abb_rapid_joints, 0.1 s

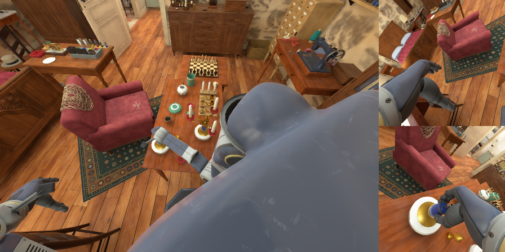R joints -26 5 19 76 -18 -47 26, 499 -175 112, 0 0 -100, 98 -21 0, 30, tips 16 24 124, 23 69 126, 6 69 125, -10 43 56, -22 42 51. L joints 35 16 -26 126 12 -103 -1, 421 240 385, 0 0 -100, -100 0 0, 96, tips 15 12 123, 21 -106 124, 4 -106 125, -13 -107 122, -28 -104 102. Torso joints 804. Base. Head -45 57. Camera 82 -49 872, 38 -38 -84, -71 -71 0
T_ROB_R: MoveAbsJ [-25.7,5.5,19.2,76.3,-17.6,-47.2,26.1], vmax, fine, tool0;
T_ROB_R: g_MoveTo 30.1;
T_ROB_R: Set_thumb [15.8,24.2,124.2];
T_ROB_R: Set_index [23.5,69.3,125.6];
T_ROB_R: Set_middle [5.9,69.3,124.9];
T_ROB_R: Set_ring [-9.8,43.1,55.8];
T_ROB_R: Set_little [-21.8,41.9,51.1];
T_ROB_L: MoveAbsJ [35.3,15.7,-26.3,126.4,11.8,-103.0,-1.0], vmax, fine, tool0;
T_ROB_L: g_MoveTo 96.0;
T_ROB_L: Set_thumb [15.1,12.0,123.1];
T_ROB_L: Set_index [21.1,-105.7,124.2];
T_ROB_L: Set_middle [4.0,-106.2,125.3];
T_ROB_L: Set_ring [-12.5,-106.9,121.5];
T_ROB_L: Set_little [-28.1,-104.4,102.2];
Set_torso [804.3];
Set_base [0.0,0.0,0.0];
Set_head [-45.0,57.3];

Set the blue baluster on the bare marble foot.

T_ROB_R: MoveAbsJ [-25.6,5.5,19.2,74.8,-18.1,-45.7,26.8], vmax, fine, tool0;
T_ROB_R: g_MoveTo 15.2;
T_ROB_R: Set_thumb [18.1,44.3,119.0];
T_ROB_R: Set_index [22.5,58.6,123.2];
T_ROB_R: Set_middle [5.9,60.6,122.6];
T_ROB_R: Set_ring [-9.9,43.3,55.6];
T_ROB_R: Set_little [-21.1,41.0,51.8];
